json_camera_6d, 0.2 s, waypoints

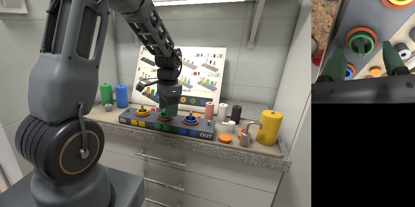R 46 21 669, 2 91 40, -32 -38 87, 65. Camera 364, -2 -91 -40
{"arm": {"position": [0.046, 0.021, 0.669], "rotation": [-0.946, 0.146, -0.290, -0.324, -0.378, 0.867], "gripper": 0.065}}

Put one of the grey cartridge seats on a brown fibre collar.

{"arm": {"position": [0.042, -0.015, 0.673], "rotation": [-0.947, 0.143, -0.288, -0.321, -0.384, 0.866], "gripper": 0.062}}
